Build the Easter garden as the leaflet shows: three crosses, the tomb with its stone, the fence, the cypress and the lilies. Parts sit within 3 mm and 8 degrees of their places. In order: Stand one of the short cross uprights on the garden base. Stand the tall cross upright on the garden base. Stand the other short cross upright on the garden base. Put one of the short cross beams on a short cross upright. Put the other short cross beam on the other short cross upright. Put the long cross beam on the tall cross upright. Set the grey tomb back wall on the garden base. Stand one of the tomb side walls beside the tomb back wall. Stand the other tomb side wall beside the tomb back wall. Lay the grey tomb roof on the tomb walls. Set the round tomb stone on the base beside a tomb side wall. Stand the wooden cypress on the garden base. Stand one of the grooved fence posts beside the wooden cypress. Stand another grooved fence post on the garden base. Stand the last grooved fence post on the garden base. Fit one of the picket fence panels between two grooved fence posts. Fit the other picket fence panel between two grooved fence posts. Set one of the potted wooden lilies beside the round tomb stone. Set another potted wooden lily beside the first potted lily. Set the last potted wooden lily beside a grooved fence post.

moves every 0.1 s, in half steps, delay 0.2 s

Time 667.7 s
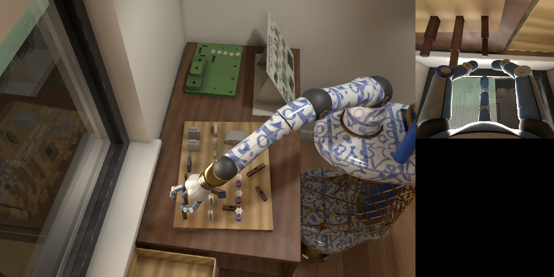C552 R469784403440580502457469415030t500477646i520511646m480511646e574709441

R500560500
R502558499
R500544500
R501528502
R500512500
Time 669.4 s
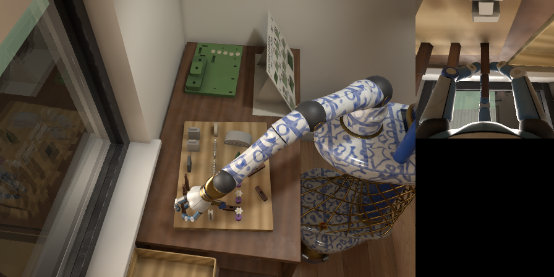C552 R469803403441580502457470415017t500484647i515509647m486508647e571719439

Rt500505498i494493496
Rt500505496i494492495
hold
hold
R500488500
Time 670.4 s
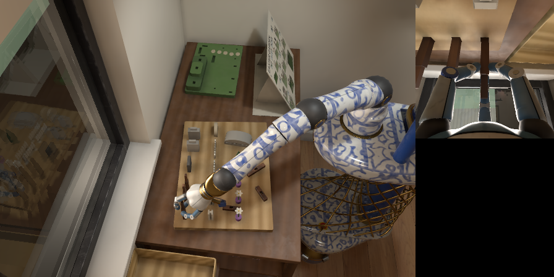C552 R469798403440580502457470415015t500484646i513508647m487508647e572716439

R504400529500502500500
R503396532
R503402538
R503414547
R503442564
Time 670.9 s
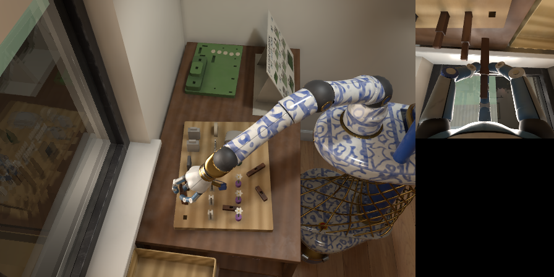C552 R470776409440580502457470415015t500484646i513508647m487508647e575701445

R502472582502502499500
R503496599
R504510607501502497500
R506518611499504498500
R504520611
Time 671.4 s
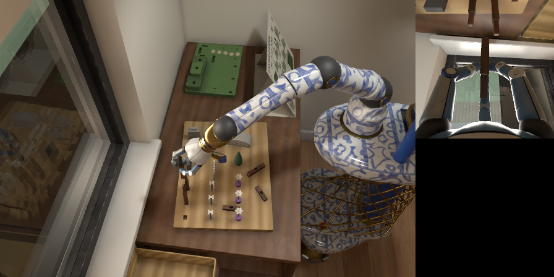C552 R470763427440580503456470415015t500484646i513508647m487508647e579688456

R504518611
R506518611501502497500
R506518611
R506520611502502499500
R506518611500502500500
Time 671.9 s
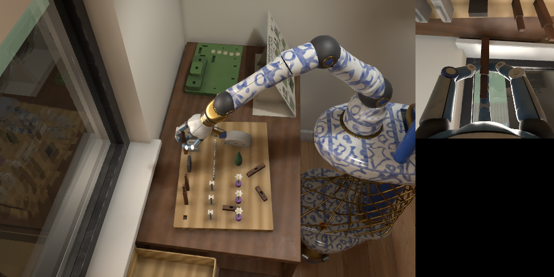C552 R471768457441580504454471416015t500484646i513508647m487508647e580682471

R506518611500504500500
R506518611
R506520611
R506518611
R506518611500502500500
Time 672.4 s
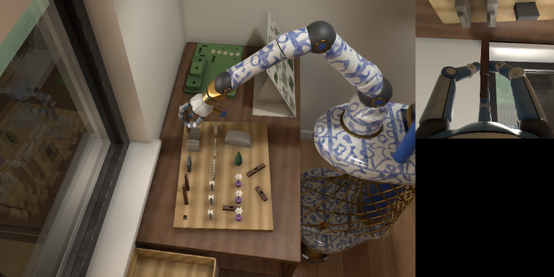C552 R472773486441581506452471417015t500484646i513508647m487508647e580682486

R506518611
R506518611500502500500
R508518610500502500500
R508518610500502500500
R508518610
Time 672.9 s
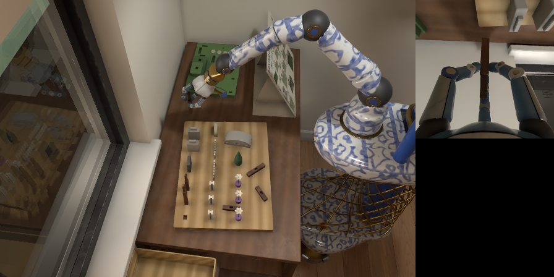C552 R473778516441581507451472418015t500484646i513508647m487508647e580686506

R506518611500502500500
R506518611
R506518611502502499500
R508516610
R507518603501502502500
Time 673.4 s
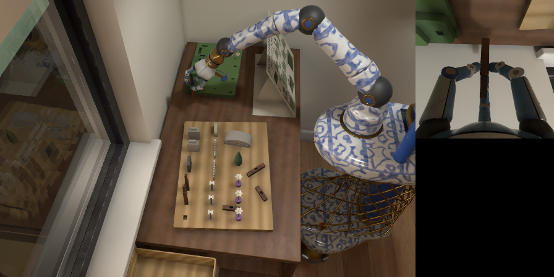C552 R475783545442581508449472418015t500484646i513508647m487508647e582695525

R506518591501502502500
R505516572
R503518542500502500500
R502520519
R500512504
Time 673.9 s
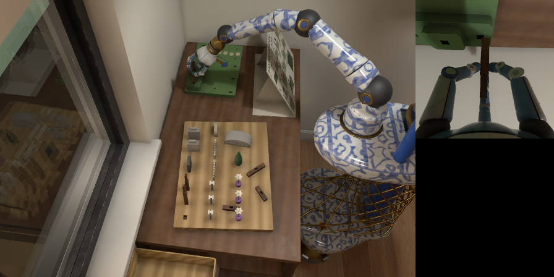C552 R476788570442581509448473419015t500484646i513508647m487508647e584708538

hold
R500500500
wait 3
R497500499
R494500496503500501500
R491500495
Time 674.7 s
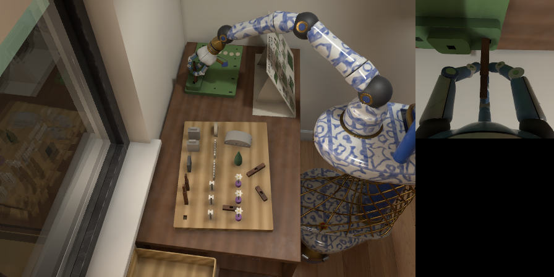C552 R476791573443581510448473419015t500484646i513508647m487508647e583711539

R490500496503502501500
R491502499503502501500
R493502499
R497502497
R497506499
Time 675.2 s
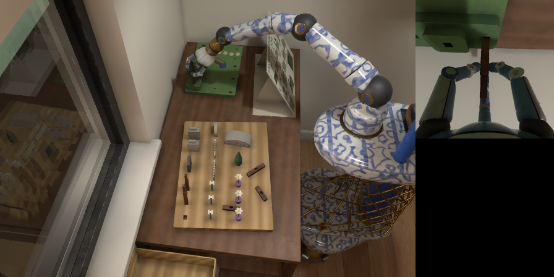C552 R474791572442581512447474419015t500484646i513508647m487508647e582711537

R500510500
R500510500
R500510500
R500510500
R500510500
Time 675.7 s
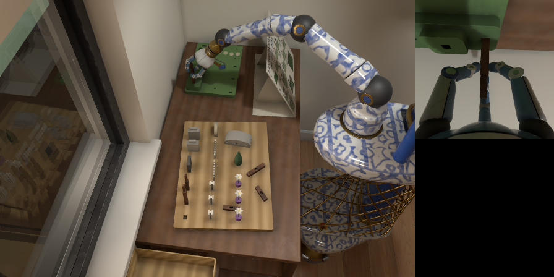C552 R473793572442580512447474419015t500484646i513508647m487508647e581713537

R502510499
R500512500
R500512500
R500508500
hold
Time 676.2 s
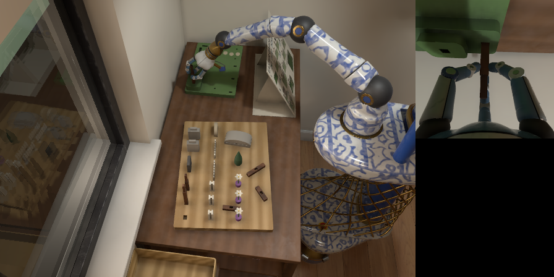C552 R473796572442580512447474419015t500484646i513508646m487508647e580714538

Rt500502501i502500501
Ri503500501
Rt500503501i503499501
Rt500501500i500499500
Rt500499499i498499499
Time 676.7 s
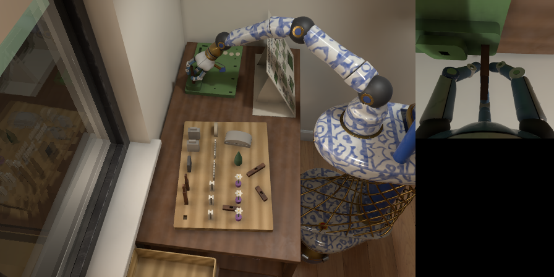C552 R473797572442580512447474419017t500484648i514509647m487508647e580715538

R500500500t500498499i498500499m499501500
Rt500497499i500500499m498501500
Ri501501499m497502500
Rt500497500i502501500m497502500
Rt500497500i504502500m496502500
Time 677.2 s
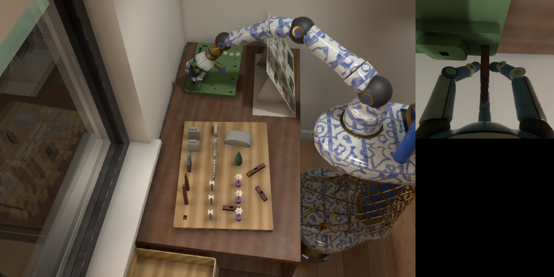C552 R473797572442580512447474419019t500482647i514510647m486508646e580715538

hold
Rm498501500
Ri501500500
hold
hold
R500486500t500498500i502500500m498501500
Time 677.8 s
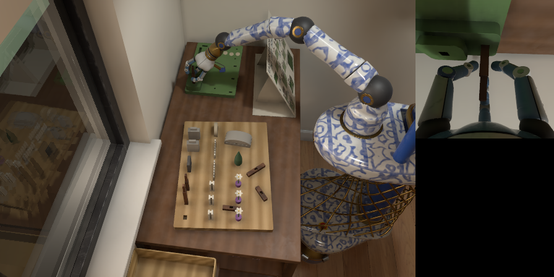C552 R473797572442580512447474419027t500478647i518512647m481511646e580715538

R499472503501500502500
R501450502m499501500
R500434500
R499424498
R500430496
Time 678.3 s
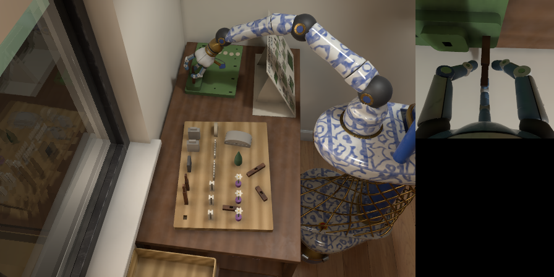C552 R473789572441580512447474419031t500476647i520511647m480512647e581712537

R501452482
R499476461
R495490432501498502500
R497494410499498503500
R498496394499498503500
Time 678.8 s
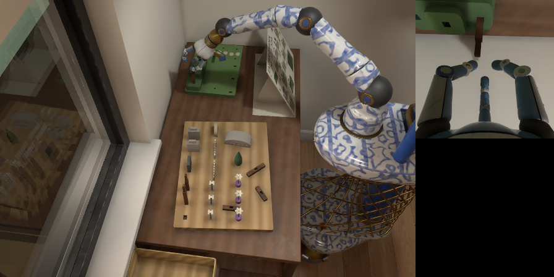C552 R473777567441580512448474419031t500476647i520511647m480512647e584703534

R497498390
R496498389498496501500
R496498389499496503500
R497498390
R496496389499498503500
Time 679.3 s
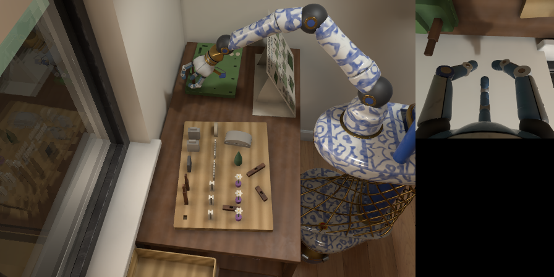C552 R472776538438578510450472418031t500476647i520511647m480512647e583691521

R496496389
R497498390498498501500
R496498389499498503500
R496496389501496502500
R496496389501498502500
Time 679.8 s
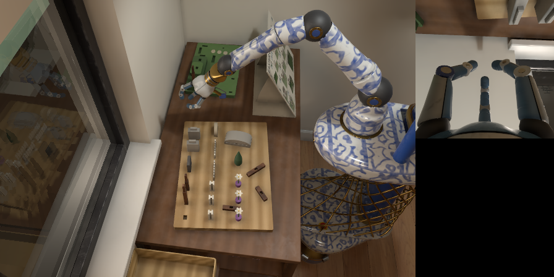C552 R472775509436577508453470417031t500476647i520511647m480512647e580683501

R497498390499498503500
R498496388499498503500
R498496388499498503500
R496496389501498502500
R497496390501498502500
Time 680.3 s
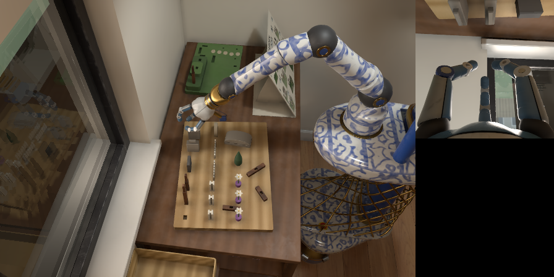C552 R471774479434575506455468416031t500476647i520511647m480512647e580681480

R497496390500498504500
R496496389
R498496388499498503500
R499496390499498503500
R498496392500498504500
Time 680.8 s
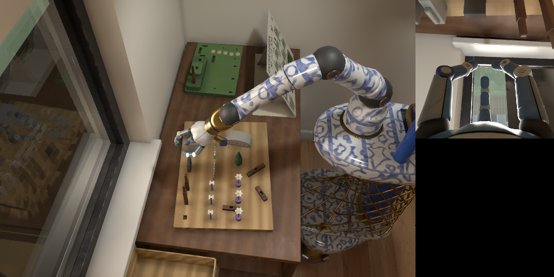C552 R470773450433574505458467416031t500476647i520511647m480512647e581685459

R497498395
R498498408500498504500
R499502426
R499510457501498502500
R498516481
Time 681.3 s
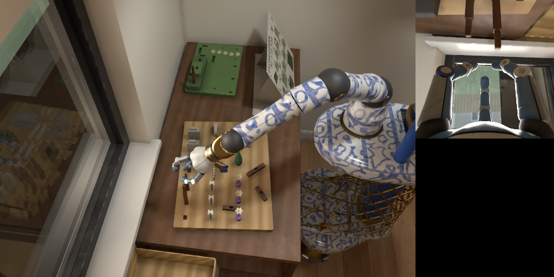C552 R470773423431572503460465415031t500476647i520511647m480512647e584692444

R500512496
hold
hold
hold
hold
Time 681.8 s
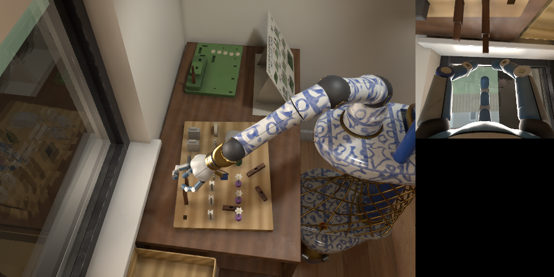C552 R470775419430572503461465415031t500476647i520511647m480512647e583695440

R500516500
R501536497497498499500
R501554497
R500562500
R500566500
R500562500
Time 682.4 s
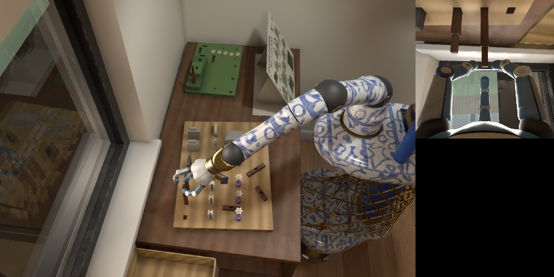C552 R470784418431572502461465415031t500476647i520511647m480512647e582698439

R500548500
R501532502
hold
R502504499
hold
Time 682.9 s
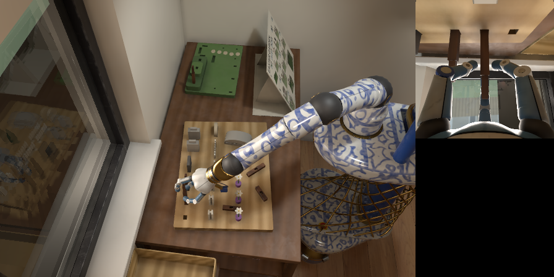C552 R470796418431572502461464415031t500476647i520511647m480512647e580706435

hold
Rt500508500i493496500m507496500
hold
hold
hold
Rt500503499i496498499
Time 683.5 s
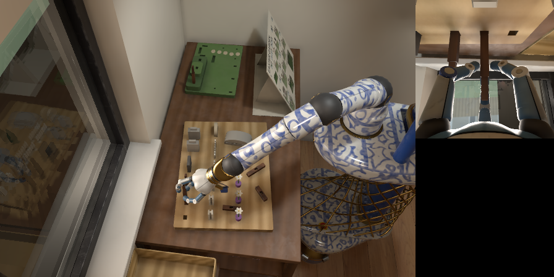C552 R470797418431572502461464415021t500482647i516509647m484509647e580707435

Rt500505498i495497498m502498500
Rt500506498i493496498
Rt500506497i493496497m503498500
Rt500506497i492495496m503498499
Rt500507496i492494495
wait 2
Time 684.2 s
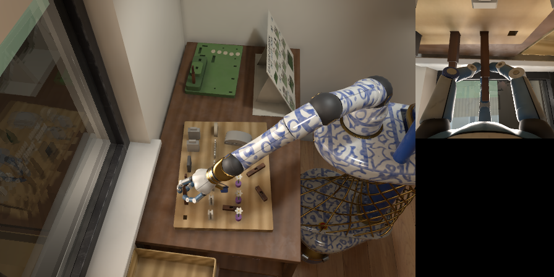C552 R470797418431572502461465415015t500485647i513509647m487507647e580707435

R499488503
R499474503
R499462503
R500452504
R501436517t500499501i501498500m498501500
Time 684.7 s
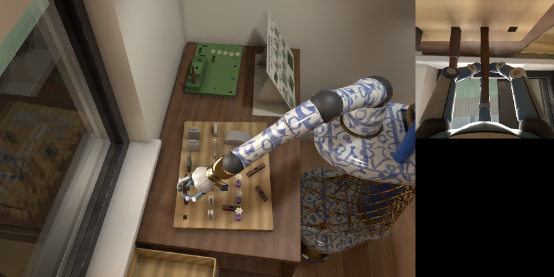C552 R470793418431572501461465415014t500485646i513509647m488507647e580705436

R502416530t500499502i503495500
R504404540t500499502i504493500
R503404547502502499500t500501501i502493500m499501500
R504420555t500504499i499495499
R503440568t500507496i495497498
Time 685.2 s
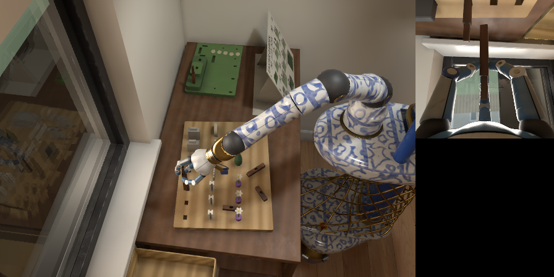C552 R471773425430572502461464415018t500482649i517506647m486507647e583692443

R505466587
R505486602500502500500
R506496611t500500499i495501498
R507498612501502497500i493501497
R507496612501504497500i491500496
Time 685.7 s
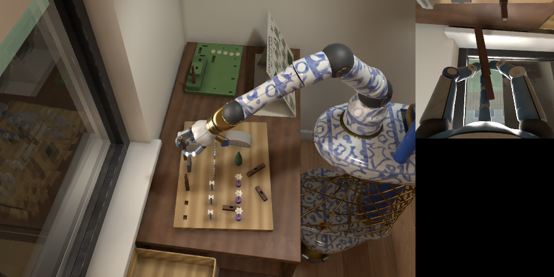C552 R471762447430572503460465415017t500485647i516508648m486508646e586681457

R507496612t500502500i492498496
R506498611t500503500i495495497
R507498612500502500500t500505500i499492499
R507498612
R508496610501502497500
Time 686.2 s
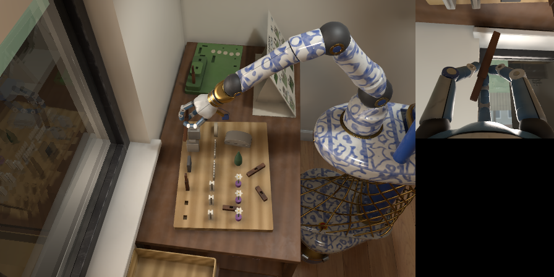C552 R473762477431572505458466416015t500483648i509510645m486508646e587676475

R507496612
R506496611500502500500t500502496i503498500
R508496612t500503495i504498500
R508496610t500503494i504497500
R507498612500502500500t500505496i501496500
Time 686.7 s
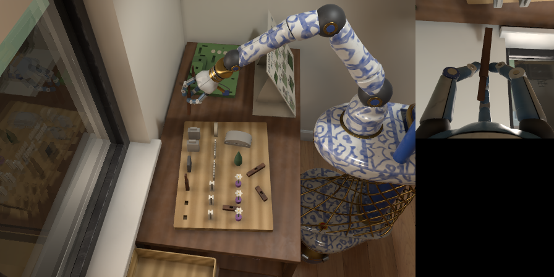C552 R474761506432573507456467417017t500483647i514509647m486508646e588675496

R507498612t500505499i497496499
R508496610500502500500t500504503i492496497
R508496612
R508496612
R508496612500502500500t500498500i496499498
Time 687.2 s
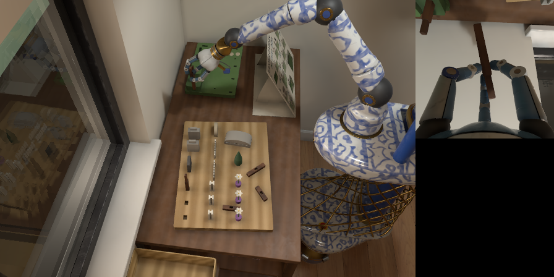C552 R476760536432573508455467417016t500486646i517508648m486508646e592680516

R508496610t500497499i494497497
R508498610501502502500t500497498i492496496
R507504608501502502500i492495496
R507514603t500503498i494495497
R507540593502502499500t500507498i498495499
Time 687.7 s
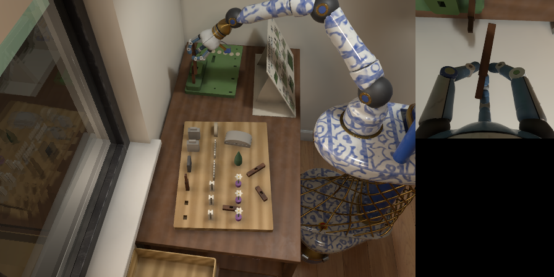C552 R478759566432573509453467418016t500481646i511508646m486508646e595690534

R506562580
R505574568
R503570558501502502500
R502556536t500504501i505499501
R500536515t500506501i507499501
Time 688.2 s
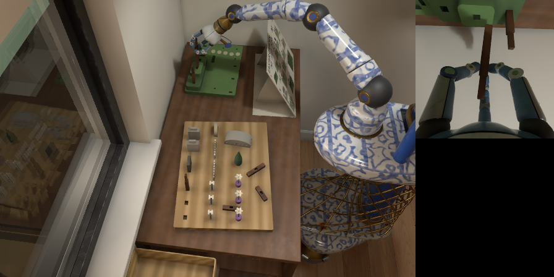C552 R479773588433573510453468418015t500483646i511508646m486508646e593707545

R500516504t500507500i508498501
R500506500t500507499i503497500
Rt500504498i497495498
R500500500500502500500t500500497i492495497
hold
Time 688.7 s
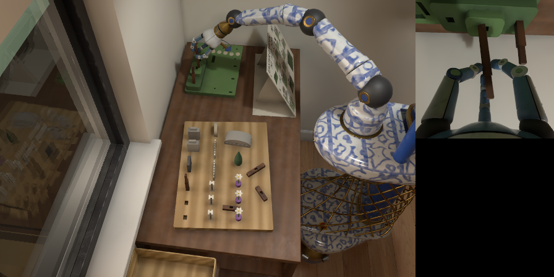C552 R479780591432573511452468418017t500489647i520509648m486508646e592714548

hold
hold
hold
R500492500
R500484500
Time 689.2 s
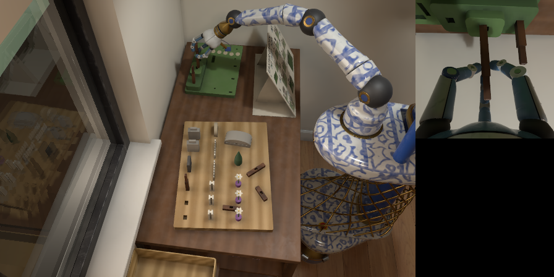C552 R479780591432573511452468419017t500486646i517508648m486508646e592714548

R501480502496500500500
R500482504489500500500
R499488507485500500500
R501494508483502501500
R502504506
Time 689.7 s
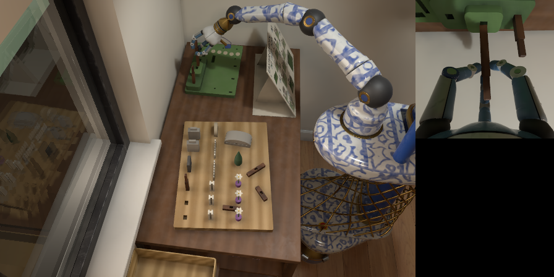C552 R479776592433573508452464420017t500485646i517508648m486508646e591714548

R502510504494500502500
hold
hold
R500500500
R500500500
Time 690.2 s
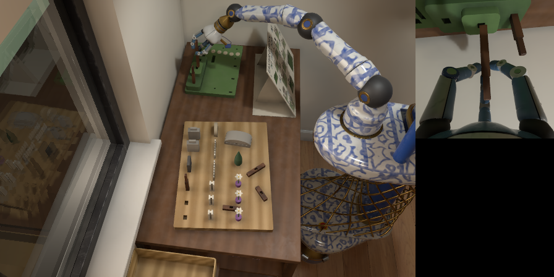C552 R479777593432573503451458424017t500485646i517508648m486508646e591719549

hold
hold
R497500499502500499500
R496502500
R493504499504500498500
R493504499504500498500
